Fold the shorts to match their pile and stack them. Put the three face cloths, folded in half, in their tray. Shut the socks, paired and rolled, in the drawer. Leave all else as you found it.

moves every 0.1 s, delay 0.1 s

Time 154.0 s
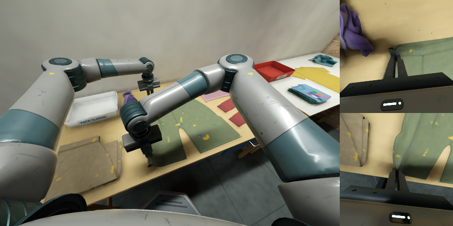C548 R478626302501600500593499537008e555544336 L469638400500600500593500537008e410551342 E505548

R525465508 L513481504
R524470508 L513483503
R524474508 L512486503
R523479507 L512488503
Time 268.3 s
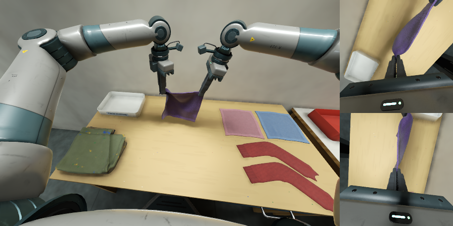C548 R539593364480598503510499600003e623530314 L490593369500600501555501417004e411533341 E505548

hold
hold
R502501511500500499500e492499506 L502501511e507501502
R505503524499500498500 L504503523499500499500e513502504
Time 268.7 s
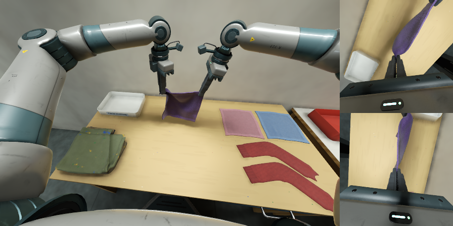C548 R539593364480598503510499600003e622530314 L490593369500600501555501417004e411533341 E505548

R507504534499500497500 L506505534
R508505537500500496500 L506506538
R508505538501500496500 L506506538
R508504537501500496500 L506505537
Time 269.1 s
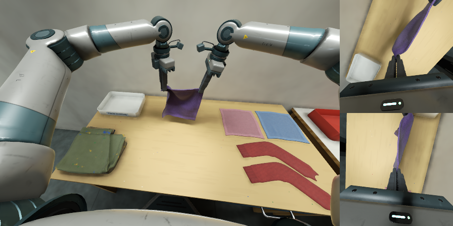C549 R541595375483598501509501600003e616530318 L492595380500600499555499417004e417534343 E505548

R508503537500501496500 L506505536
R508504537500501496500 L506505536
R508504537 L505506537
R508505537501500497500 L505505538
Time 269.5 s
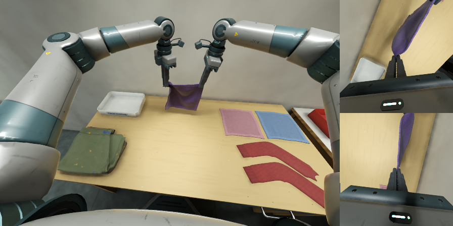C548 R544596388487599500510501600003e608532323 L494597393501600499555499417004e425537345 E505548

R508504537501500496500 L506505537
R508505534501500496500 L506506533e537504504
R505511518502500495500 L503512518
R502518500504500495500 L500518500
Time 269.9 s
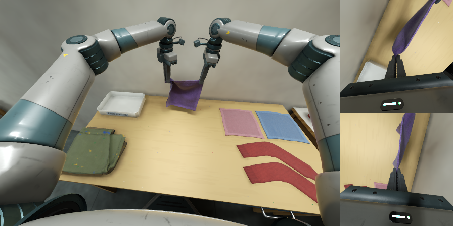C549 R547598400490600500509501600003e599534327 L496599405500600499555499417004e435538346 E505548

R499523485506500494500e510503497 L499522486500500500500
R498524480506501494500 L497524479
R497524478506501495500 L498524478
R497525478506501495500 L497525478
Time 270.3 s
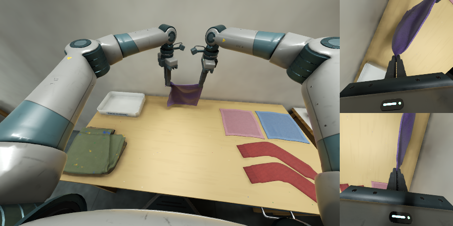C549 R547606397497600506509494599003e603534326 L496607402500600500555500416004e430542346 E505548

R497523476506500496500 L498524476
R497521473507500498500 L497520473
R497518470507500499500 L497518469
R497517468508500500500 L496517468e484508498
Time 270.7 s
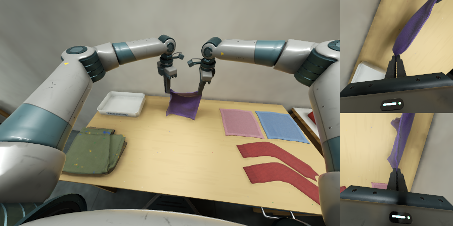C549 R546614389502599514509486599003e610536323 L496615394500600500555500416004e424547345 E505548

R497517468508500500500 L497517468
R496517468508500500500e515504492 L496517469
R496519469508500499500 L497519469
R496521469508500499500 L496521469
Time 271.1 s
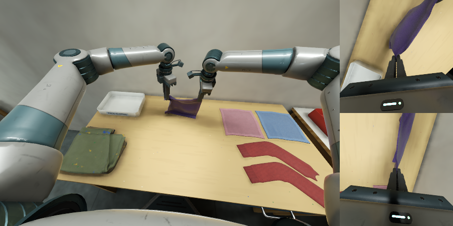C549 R545620379502597523509477597003e615536320 L494620384500600500555500416004e418548344 E505548

R496523468509500499500 L497523469
R496523468509500499500 L497524468
R497523469509500500500 L497523469
R497524469508500500500 L497523468
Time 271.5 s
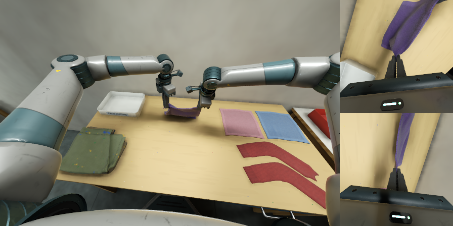C548 R544628369503594533509467594003e619541319 L494629374500600500555499417004e414553344 E505548

R497523469509500500500 L496523469
R496523469509500499500 L496523469
R497524470509500499500 L496524470
R496524471508500499500e496525504 L497525471
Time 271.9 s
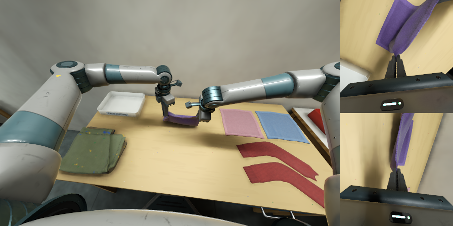C548 R543636359504591542509458590003e620548319 L492637364500600499555499417004e411558343 E505548

R497525472508500499500e495526504 L497525472e496512498
R497525473508500499500 L497525472e497514498
R497526473508500499500 L497525473
R497525473508500499500 L497525473
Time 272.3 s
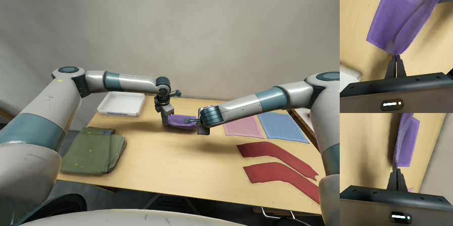C548 R542644350505587550508450586003e618557320 L492645355500600499555499416004e409562342 E505548

R497525473508500499500 L497525473
R497525473507500499500 L498525473
R497523474507500500500 L498523474
R498521476507500500500 L498522476
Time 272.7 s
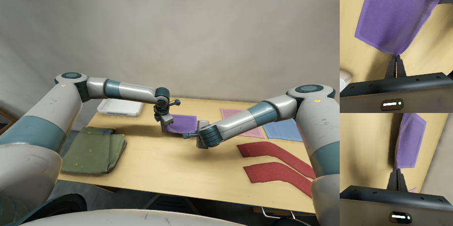C548 R541653342505582557507443582003e615570320 L491654346500600499555499417004e408568341 E505548

R498520478507500500500e488531499 L498520478
R497520479506500499500e480522505 L498519479
R495518479506500499500e455492525 L498517481
R496517481505500499500e427464540 L498516482
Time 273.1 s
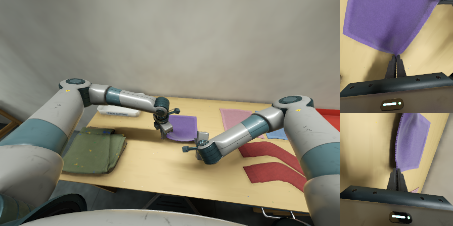C548 R541660335505578563507437577003e608578322 L490661340500600499555499416004e408573340 E505548

R499512486504500499500e420454540 L498513485
Re443466525
R503502497
R503500498
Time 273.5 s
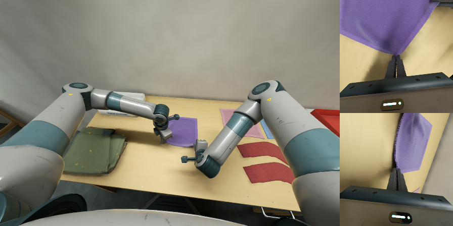C548 R540664330505575566506433574003e588567332 L490665335500600499555499416004e409576339 E505548

hold
hold
hold
hold
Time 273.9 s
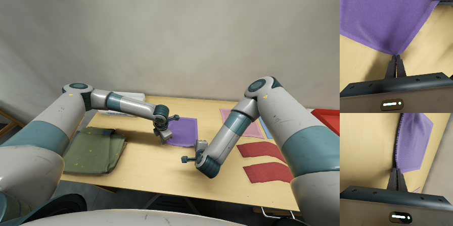C548 R540664330506575566507434575003e587566333 L490665335500600499555499416004e408576339 E505548

R500499499501500500515 L500499499501500500540
L500499499501500500540
L500500499500500500532
hold
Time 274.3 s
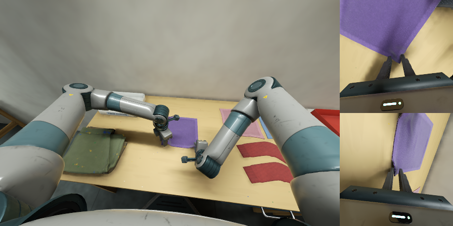C548 R541664330506575566507433574018e587567332 L490665335500600500555500416044e408576339 E505548

hold
L500499499
hold
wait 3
R500497496497500500500 L500495499
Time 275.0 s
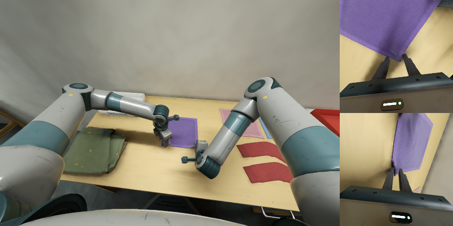C548 R540664330506574567507433574018e587567332 L490665335500600499555499416051e408576339 E505548

R499491489492500501500e517489496 L500486499
R498485483487501501500e529486493 L500476499
R498481478484501502500e536486489 L500471499
R498480485483500502534e542480487 L501472503500503500500
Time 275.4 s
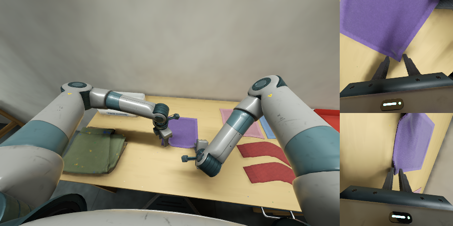C548 R540662327506580559508441580018e594563331 L490661335501600499555499416051e407573340 E505548

R498481504483500502500e547478483 L502477512500510500500
R498483522482500502500e547477480 L504482520501517500500
R498484534482500502500e539472483 L505485526501522500500
R497482538482500502500 L505486528501523500500
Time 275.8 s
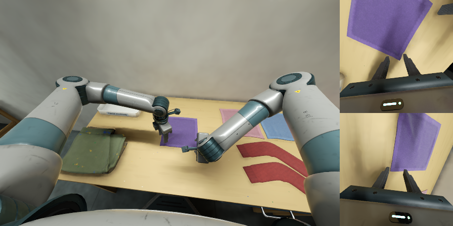C548 R540656329505591542509458590052e608556326 L491653340501600500545499410051e408567341 E505548

R496482538482500503500 L504485529501523500500
R496481538482500503500 L504485528500523500500
R496481538482500503500 L504485528501524500500
R496481538483500503500 L505486528501524500500
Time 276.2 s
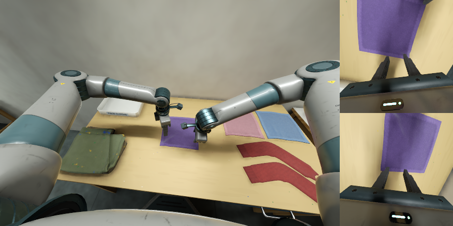C548 R539650341503598522509478597052e612544323 L492649349500600500519500402051e410562342 E505548

R497481538483500502500 L505487528501524500500
R497484532485500502500 L504488524501520500500e508490503
R497489520 L502492515e505492502
L501496506500506500500
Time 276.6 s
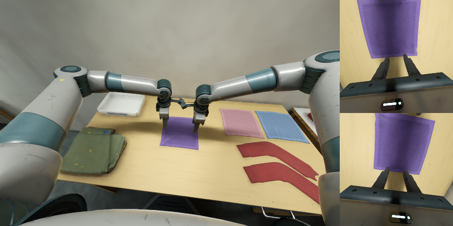C549 R538645354501600503510497599052e609541324 L494645358500600500494500400051e412559343 E505548

L500498500
R500498498500500500500
hold
hold
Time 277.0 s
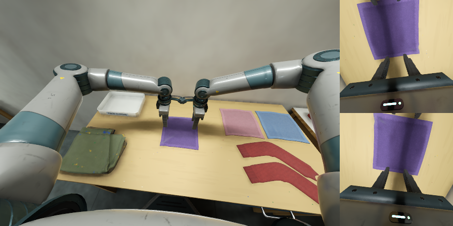C548 R537644355500600501510499600052e609541325 L494644359500600500490500400051e412558343 E505548

R502513499500500500497 L501513500501500500497
R503527500e498518503 L502526499
R504538499e496523504 L503538499
R504540500 L503540499500499500500
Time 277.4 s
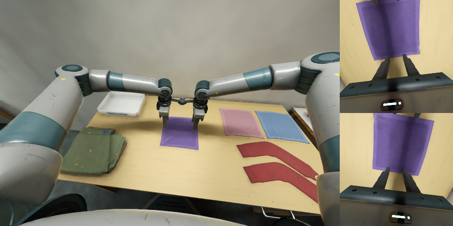C548 R538649355500600500510500599049e608545325 L494649359500600501490501400048e413562343 E505548

R504541500500499500500 L503541499
R504539499 L503538499
R503527499 L502527499
R502514499 L501514499
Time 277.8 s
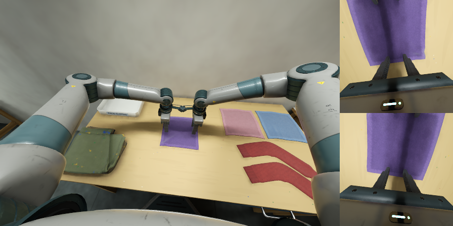C549 R539662355500600500509500600049e607553326 L495662359500600500491500400048e416570342 E505548

R500504499
hold
hold
R500499499
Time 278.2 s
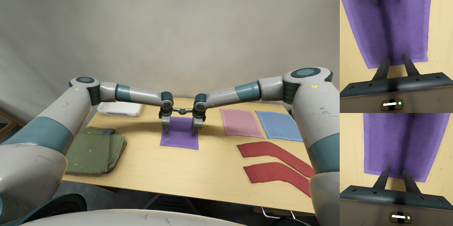C548 R540665355500600500509500600049e607554326 L495665359500600500491500400048e416571342 E505548

hold
hold
hold
L500499500
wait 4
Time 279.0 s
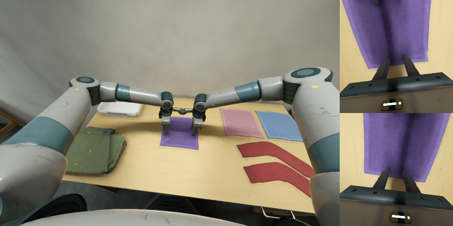C548 R540665355500600500509500600049e607554326 L495665359500600500491500400048e416571342 E505548

R500500499
R500501499 L500501499
R500502499 L500502499
R500502499 L500502499
R500502499 L500502499
R500502499 L500502499
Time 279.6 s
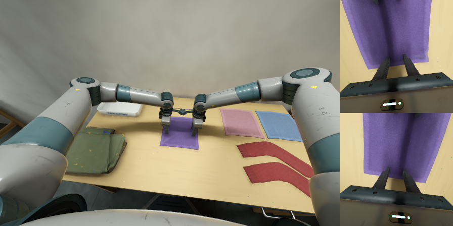C548 R540666355500600500509500600049e607554326 L496665359500600500491500400048e416572342 E505548

R500502499 L500503499
R500502499
R500502499500500500494 L499502499500500500495
L499502499
